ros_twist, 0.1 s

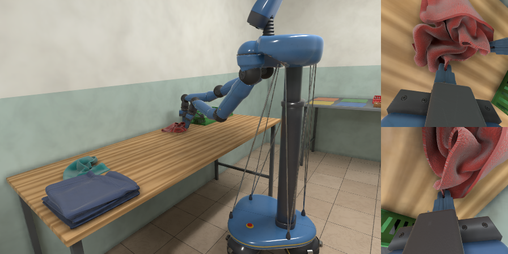R 749 -231 21, 9 5 -99, 86 50 10, 4. L 655 -111 39, 41 -7 -91, 9 -99 12, 4. Base. Camera -211 1449 505, 46 -85 -26, -89 -46 -5

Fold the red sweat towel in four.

right_twist: {linear: {x: 0.000, y: -0.003, z: 0.106}, angular: {x: 0.00, y: 0.00, z: 0.00}}
right_gripper: {position: 0.000}
left_twist: {linear: {x: -0.001, y: -0.001, z: 0.108}, angular: {x: 0.00, y: 0.00, z: 0.00}}
left_gripper: {position: 0.006}
cmd_vel: {linear: {x: 0.000, y: 0.000}, angular: {z: 0.00}}
